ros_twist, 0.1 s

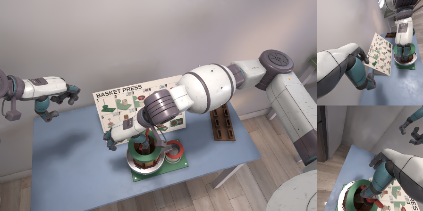R 569 165 286, 0 0 -100, 46 89 0, 94, tips 23 -4 152, 30 110 155, 5 110 155. L 727 312 420, -1 -2 -100, -39 92 -1, 23, tips 24 -28 133, 25 -88 135, 8 -54 93. Base. Camera 248 232 1018, 48 -28 -83, -48 -88 3

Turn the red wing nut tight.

right_twist: {linear: {x: 0.006, y: 0.004, z: -0.007}, angular: {x: 0.00, y: 0.00, z: 0.00}}
right_gripper: {position: 0.079}
right_thumb: {thumb_x: -0.004, thumb_y: 0.040, thumb_z: 0.001}
right_index: {index_x: 0.000, index_y: 0.000, index_z: 0.000}
right_middle: {middle_x: 0.000, middle_y: 0.000, middle_z: 0.000}
left_twist: {linear: {x: 0.000, y: 0.000, z: 0.000}, angular: {x: 0.00, y: 0.00, z: 0.00}}
left_gripper: {position: 0.024}
left_thumb: {thumb_x: 0.000, thumb_y: 0.000, thumb_z: 0.000}
left_index: {index_x: 0.000, index_y: 0.000, index_z: 0.000}
left_middle: {middle_x: 0.000, middle_y: 0.000, middle_z: 0.000}
cmd_vel: {linear: {x: 0.000, y: 0.000}, angular: {z: 0.00}}
